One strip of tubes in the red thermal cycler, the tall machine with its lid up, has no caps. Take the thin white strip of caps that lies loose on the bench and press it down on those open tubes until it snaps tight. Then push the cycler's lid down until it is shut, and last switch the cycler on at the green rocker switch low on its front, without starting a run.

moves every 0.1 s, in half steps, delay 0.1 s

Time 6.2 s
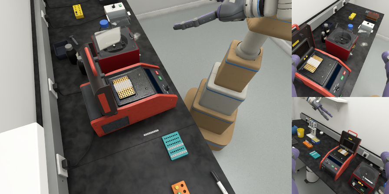C558 R593547490443519420418480554126t500426646i500574647e677548580 L533573369437549560563488577126t500575646i500426647e622567310

R503498499 L503498499
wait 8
L501500498501498498500t500499500i500501500
L488516482505490489500t500488500i500512500
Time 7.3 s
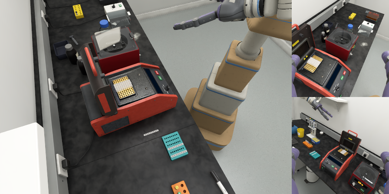C558 R593547490443519420418480554126t500426646i500574647e677548580 L533573369437549560563488577126t500575646i500426647e622567310

L474538463507482478500t500488500i500512500
L467558456505478472500t500490500i500511500
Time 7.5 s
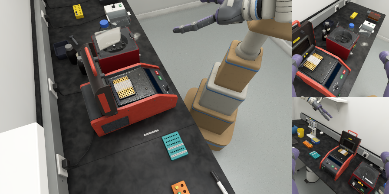C558 R593547490443519420418480554126t500426646i500574647e677548580 L530577366437552558557481580112t500565646i500436647e621566310

L470572455503478471500t500493500i500511500
L478582458500478471500t500494500i500511500
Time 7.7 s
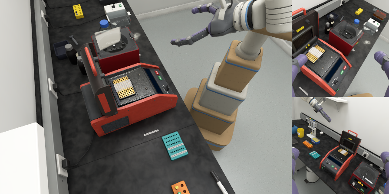C558 R593547490443519420418480554126t500426646i500574647e677548580 L527582362438556555551476583105t500561646i500440647e620565309

L482590459496476471500t500495500i500511500
L485594461493476471500t500494499i500511499e473494496
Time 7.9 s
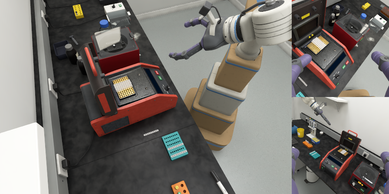C558 R593547490443519420418480554126t500426646i500574647e677548580 L525592358440562550541471586093t500557646i500447647e618564309

L487594462492476476500t500493500i500504500e475500498
L487594462490478479500t500492500i500505499e474500499
